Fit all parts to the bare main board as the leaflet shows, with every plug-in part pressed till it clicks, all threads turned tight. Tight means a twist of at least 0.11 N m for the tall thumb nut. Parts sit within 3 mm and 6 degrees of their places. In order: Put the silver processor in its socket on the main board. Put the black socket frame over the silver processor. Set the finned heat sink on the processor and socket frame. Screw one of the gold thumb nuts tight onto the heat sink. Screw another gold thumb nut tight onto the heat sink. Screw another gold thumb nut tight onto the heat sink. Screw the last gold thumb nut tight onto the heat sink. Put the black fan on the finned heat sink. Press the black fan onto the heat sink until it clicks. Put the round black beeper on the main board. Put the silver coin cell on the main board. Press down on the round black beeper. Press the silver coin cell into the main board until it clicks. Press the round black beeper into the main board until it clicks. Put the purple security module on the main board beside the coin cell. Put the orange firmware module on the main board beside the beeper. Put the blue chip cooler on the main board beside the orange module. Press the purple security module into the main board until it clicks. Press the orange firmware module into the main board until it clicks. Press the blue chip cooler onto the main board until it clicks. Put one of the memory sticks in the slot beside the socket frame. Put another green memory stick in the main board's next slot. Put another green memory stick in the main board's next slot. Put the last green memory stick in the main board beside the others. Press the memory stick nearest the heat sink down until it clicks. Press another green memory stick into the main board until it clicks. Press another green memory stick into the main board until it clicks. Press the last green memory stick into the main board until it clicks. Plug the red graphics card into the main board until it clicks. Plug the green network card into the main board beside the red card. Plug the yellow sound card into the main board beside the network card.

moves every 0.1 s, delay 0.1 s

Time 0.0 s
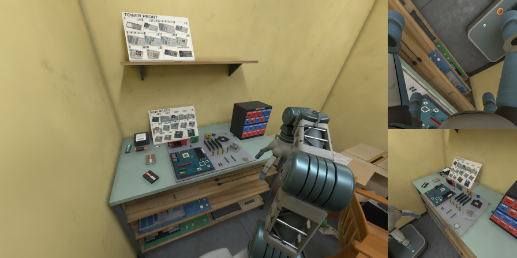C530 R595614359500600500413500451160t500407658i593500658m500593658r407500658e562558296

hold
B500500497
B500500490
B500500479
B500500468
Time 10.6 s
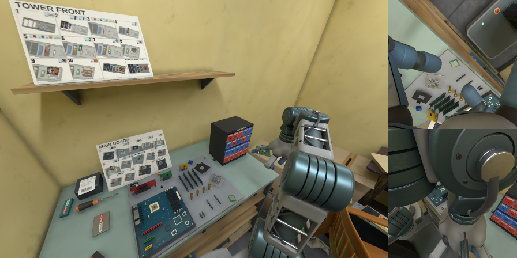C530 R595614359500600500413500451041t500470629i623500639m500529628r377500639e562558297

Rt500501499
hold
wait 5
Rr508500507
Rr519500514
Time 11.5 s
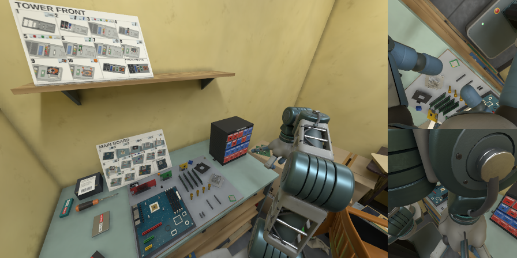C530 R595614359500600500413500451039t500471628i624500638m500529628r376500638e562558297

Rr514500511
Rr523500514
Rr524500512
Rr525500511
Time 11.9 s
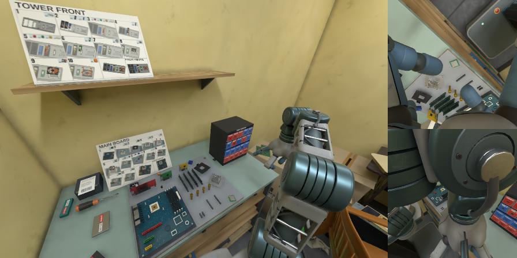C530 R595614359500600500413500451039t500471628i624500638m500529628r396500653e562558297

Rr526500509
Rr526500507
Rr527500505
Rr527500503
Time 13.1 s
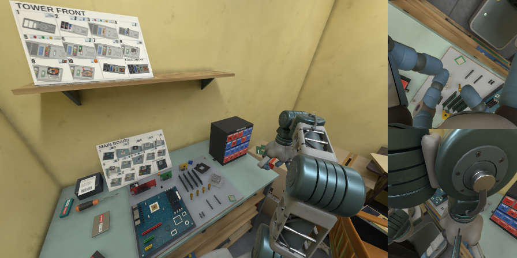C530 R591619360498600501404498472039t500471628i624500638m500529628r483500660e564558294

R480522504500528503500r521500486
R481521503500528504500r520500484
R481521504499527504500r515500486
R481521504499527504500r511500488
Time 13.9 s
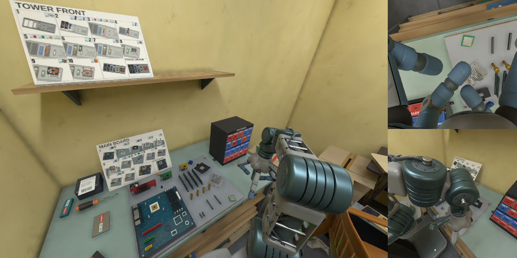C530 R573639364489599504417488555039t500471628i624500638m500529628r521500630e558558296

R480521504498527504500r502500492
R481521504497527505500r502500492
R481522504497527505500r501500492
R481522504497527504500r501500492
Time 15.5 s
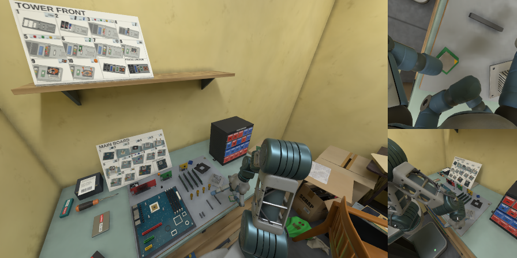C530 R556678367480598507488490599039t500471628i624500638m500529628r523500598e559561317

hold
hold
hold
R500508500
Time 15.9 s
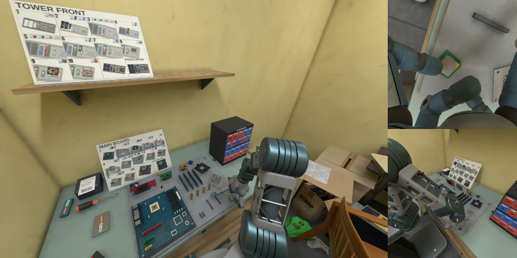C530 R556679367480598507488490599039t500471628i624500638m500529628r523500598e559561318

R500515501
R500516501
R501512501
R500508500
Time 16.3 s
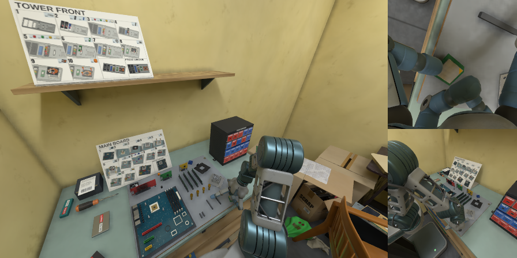C530 R556685368480598507488490599039t500471628i624500638m500529628r523500598e561563323

R500506500
hold
hold
hold
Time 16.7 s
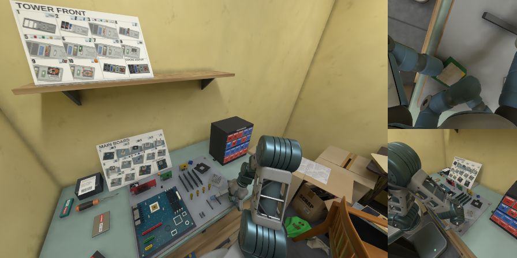C530 R556687368480598507488490599038t500472627i624500638m500529628r523500598e561563324

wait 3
Rm500497502
hold
Rm500497502
Rm500497501
Rm500497501
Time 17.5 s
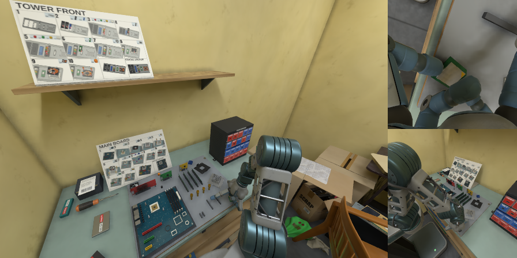C530 R556686368480598507488491599034t500472627i624500638m500524630r523500598e561563324

Rm500497501
Rm500497501
Rm500497501
Rm500497501
Rm500497501
Rm500497501
Rm500497501
R500502500500500501500m500497501
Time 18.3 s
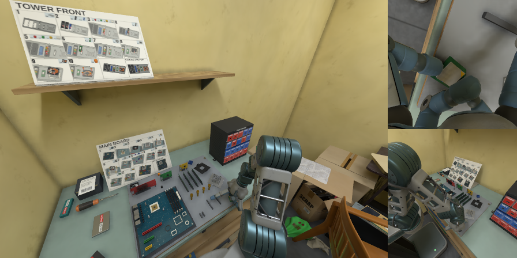C530 R556686368480598507488490599029t500471627i624500638m500519631r523500598e561563324

Rm500497501
Rm500496501
hold
Rm500496501
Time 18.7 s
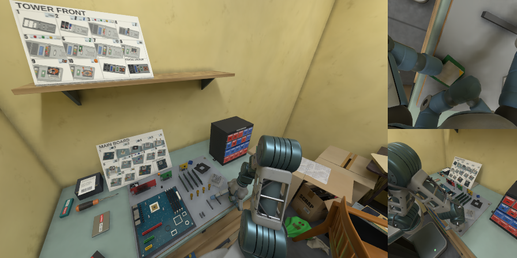C530 R556686368480598508488490599027t500470628i624500638m500516632r523500598e561563324

hold
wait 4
R500500498
R500497498
R500492499
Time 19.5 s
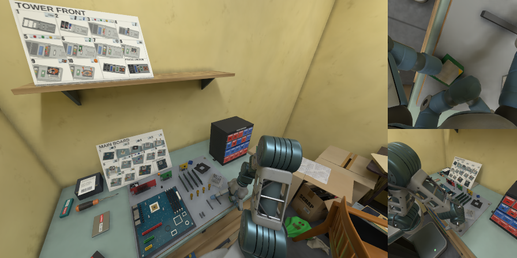C530 R556686368480598507488490599026t500470628i624500638m500515633r523500598e561563323

R500488500m500497498
R500491500m500496498
hold
hold
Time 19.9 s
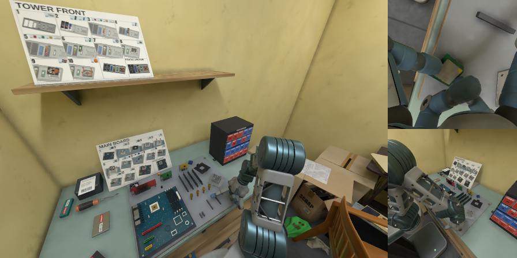C530 R556682368480598507488490599026t500470628i624500638m500515634r523500598e560562320

Rm500496497
R500498500m500495497
R498489500500499500500
R494479499500497499500
R482474497500491498500
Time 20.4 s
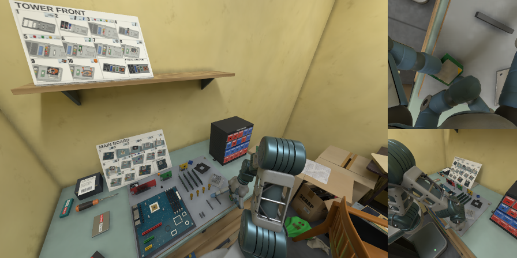C530 R555679368480598507487490599026t500469628i624500638m500514634r523500598e558560317

R469476495500485498500m500495497
R457486493501479497500e485497486
R449496492501474497500e489499495
R446501491500472497500e490501503
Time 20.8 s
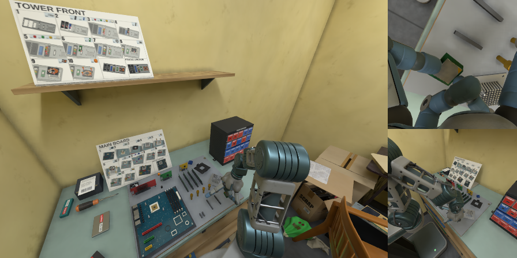C530 R541671365483598503463490592026t500469629i624500638m500514635r523500598e552558311

R445502492499473498500e486501509
R445502491499473499500
R445501491500472499500
R445501491500472499500
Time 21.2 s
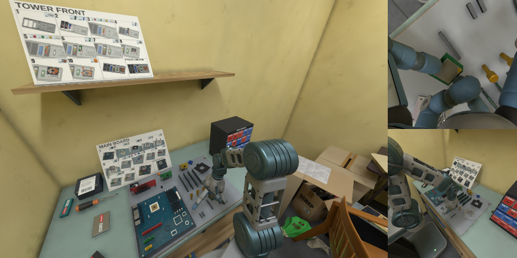C530 R518672361486599496429493570026t500469629i624500638m500514635r523500598e544559315

R445502491499473500500
R446502492498473500500
R446501492498473500500
R445501491498473501500
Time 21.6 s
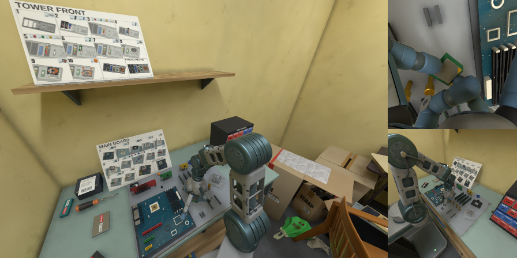C530 R495673358490599490407494536026t500469629i624500638m500514635r523500598e531560323

R445502491498473502500
R446502492498472502500
R446501492498472503500
R445501491497473503500
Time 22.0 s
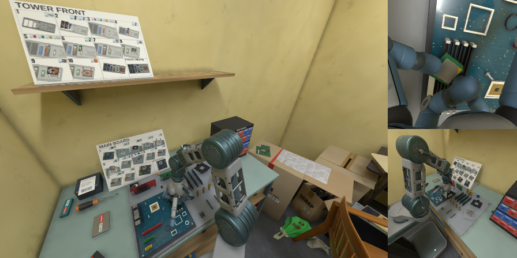C530 R475673354493598484400493501026t500469629i624500638m500514635r523500598e519562329

R446502491497474503500
R451503492497476503500
R459503494498480503500
R474507496499487503500
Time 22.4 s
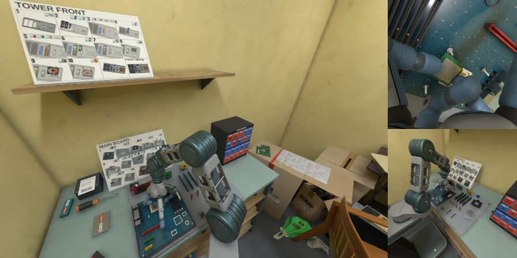C530 R450674350498597477409488460026t500469629i624500638m500514635r523500598e498568335

R489511498499495502500
R498509499
hold
hold
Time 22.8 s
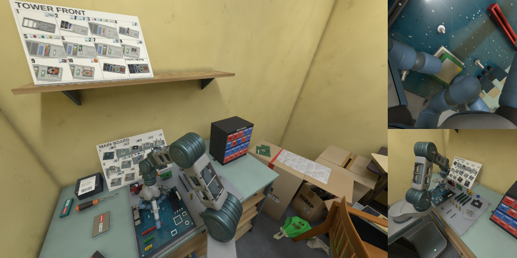C530 R445678350498597476413486453026t500469629i624500638m500514635r523500598e495570337

hold
R500502501498500499500
R500504502495499499500
R500506503495499499500
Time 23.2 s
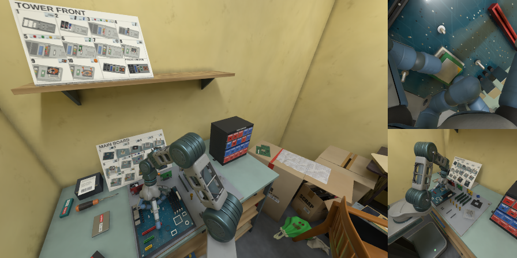C530 R445678350498596474413486453026t500469629i624500638m500514635r523500598e494571339

R500505502496500499500
R500503500
hold
R500500500
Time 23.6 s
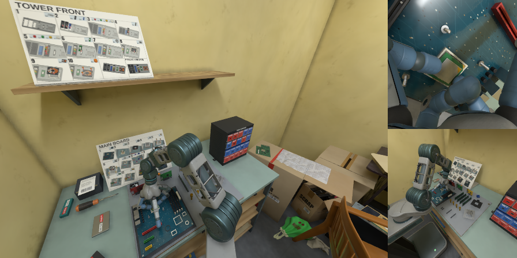C530 R445680350499595469413484454026t500469629i624500638m500514635r523500598e492573341

hold
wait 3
R499499500
hold
hold
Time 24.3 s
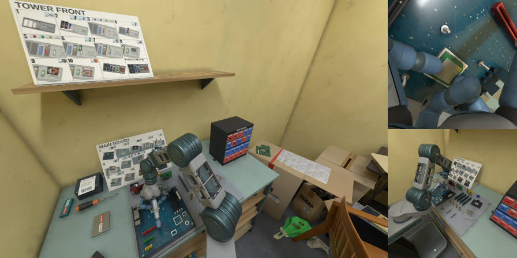C530 R445680350499595469413484454026t500469629i624500638m500514635r523500598e492573341

hold
hold
R501500500
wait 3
Rt500500499m500501500
Rt500499500
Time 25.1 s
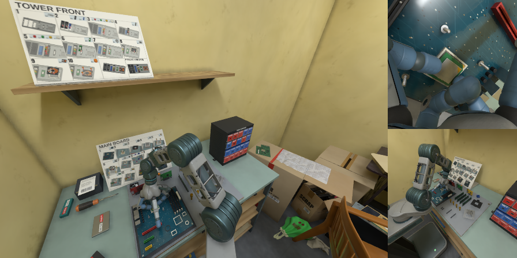C530 R445680350499595469413484454026t500469629i624500638m500514635r523500598e492573341

Rt500500501m500503502
Rt500500501
Rm500503502
Rm500503502
Rm500503502
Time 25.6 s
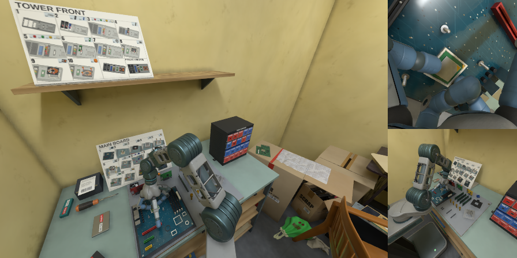C530 R445680350499595469413484454030t500469629i624500638m500518637r523500598e492573341

Rm500503502
Rm500503502
Rm500503502
Rm500503502
Rm500503502
R500499499m500503502
R500492499m500503502
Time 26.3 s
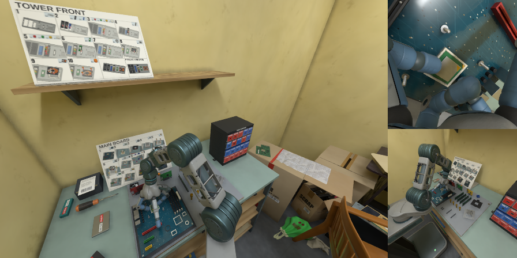C530 R445680350499595469413484454035t500469629i624500638m500523640r523500598e492573341

R500484500m500503502
R501474501m500503502
R502466501m500503502
R506462505504500500500m500503502
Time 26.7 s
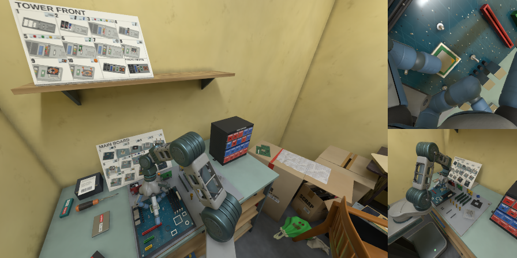C530 R445669350499595470413484454038t500469629i624500638m500526643r523500598e496569338

R510464511508499500500m500503502
R518471518514499500500m500503502
R523480523517499499500m500504501
R523486522517499499500m500504501
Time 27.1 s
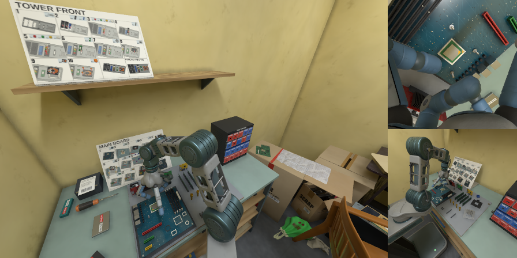C530 R452657358499599487413493451041t500469629i624500638m500529645r523500598e507563329

R517491518514499499500m500504501
R509496510508499499500m500504501
R504500504m500504501
Rm500504501
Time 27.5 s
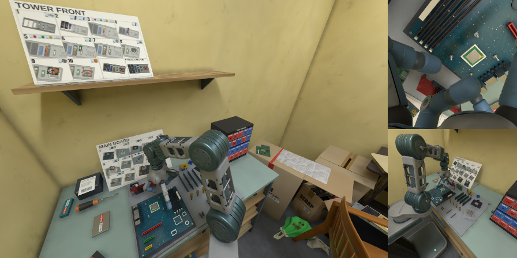C530 R457655363500600500414500450046t500469629i624500638m500534646r523500598e512561325

Rm500504501
Rr500500501
Rt500494510i496500504m500509506r494500520
Rt500477523i486500511m500526512r469500551
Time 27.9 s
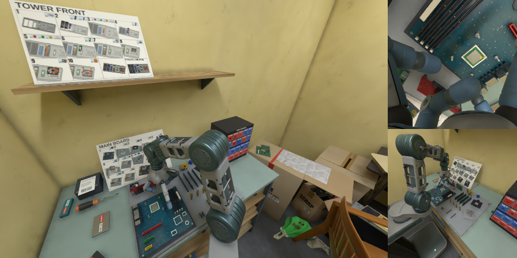C530 R457655363500600500414500450051t500468631i624500638m500538647r523500601e511561325

Rt500457528i476500516m500541512r413500562
Rt500446518i473500516m500547506r398500545
Rm500536500r408500515
Rr445500496
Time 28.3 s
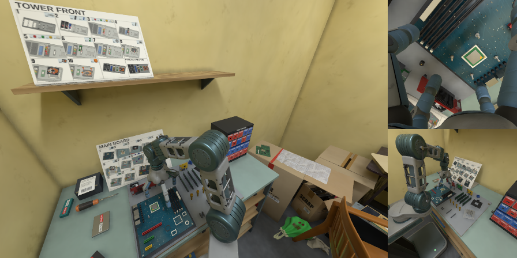C530 R457655363500600500414500450153t500413659i598500655m500585659r432500664e511561325

Rt500493499
Rr490500497
R501500501t500505500i493500501m500494500r503500499
R507500508500499500500t500512500i487500500m500488500r511500499
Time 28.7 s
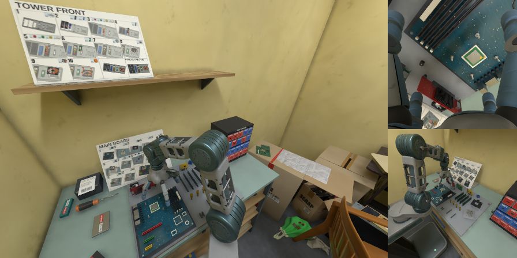C530 R457655363500600500414500450160t500406658i594500657m500593657r408500658e511561325

R515501517499498500500i488500500m500488500
R522502524499498499500t500511500i489500500m500489500r510500499
R526502529499498499500t500511500i489500500m500489500r510500500
R527502530499497499500t500511500i489500500m500489500r511500500
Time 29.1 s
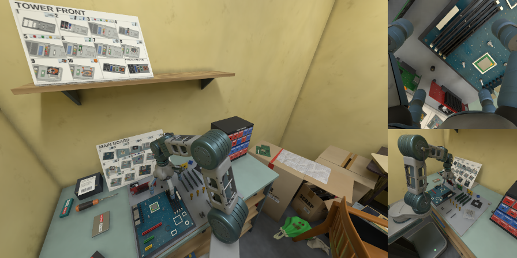C530 R466655372501600499415500447136t500423658i578500658m500578658r422500658e514562329

R528503531499497499500t500511500i489500500m500489500r511500500
R528503530499497499500t500511500i489500500m500489500r511500500
R528502530499497499500t500511500i489500500m500489500r511500500e509508516
R528502530499497499500t500503500i494500500m500494500r506500500
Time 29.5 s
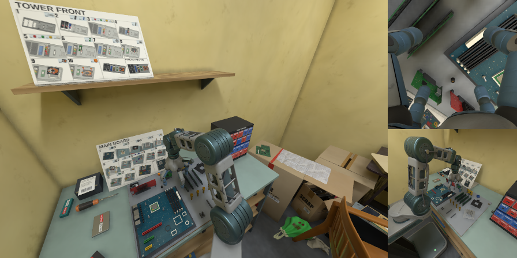C530 R478657385502600496418500443109t500437658i565500658m500565658r434500658e517564335

R528503530499497499500t500518498i471500497m500471497r529500497
R527503531499497499500t500503500i495500500m500495500r505500500
R527502531499497499500t500521496i471500494m500471494r529500494
R528502530499497499500t500493500i510500500m500511500r490500500
